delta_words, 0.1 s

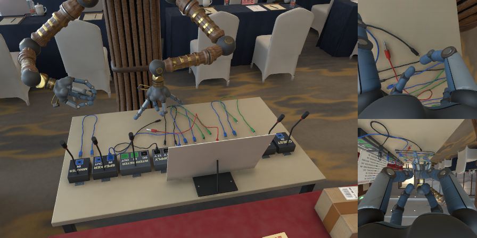R -443 740 1178, 86 48 16, 20 -62 76, 38, tips 0 -28 179, 28 0 179, 0 29 179, -28 0 179. L -110 903 1275, 0 100 0, -50 0 87, 24, tips 0 22 163, 145 0 159, 0 -22 163, -146 0 157. Base. Camera 965, 0 60 80, 100 0 0

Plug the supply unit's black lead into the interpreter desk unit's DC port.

R right 0 close 1t500501500i500500500m500500500r500500499 L down 6 tipaway 0t500500500i501500498m500500500r500500500 B500500500
